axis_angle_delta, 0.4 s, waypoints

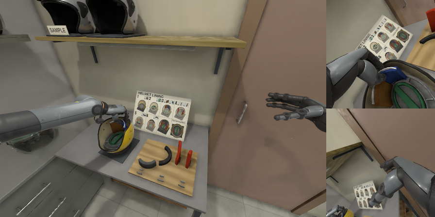R 477 -394 383, 46 86 -23, 89 -45 10, 96, tips 17 -13 122, 29 106 123, 6 107 125, -18 107 121. L 671 209 170, 20 -7 -98, -64 74 -19, 6, tips 17 -32 123, 24 -56 124, 6 -54 124, -14 -43 56. Base. Camera 139 -2 607, 83 -2 -55, -2 -100 0

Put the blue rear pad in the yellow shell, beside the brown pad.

right position: 0.0 0.0 0.0
left position: -0.2 -0.1 -0.7; rotation: -0.02 0.06 -1.00 2.5; gripper: 0.0; thumb: 0.2 -1.4 -0.4; index: -0.1 0.7 -0.2; middle: 0.0 0.6 -0.3; ring: 0.0 0.0 0.0
